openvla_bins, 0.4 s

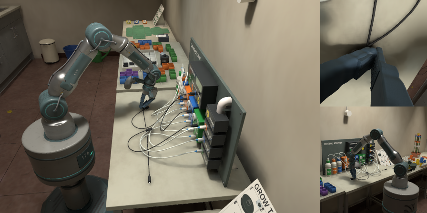R -115 0 1466, -30 80 52, -95 -22 -21, 0. Base. Camera 849, 1 -83 -56

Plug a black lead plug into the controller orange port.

128 120 123 128 128 128 0 128 128 128
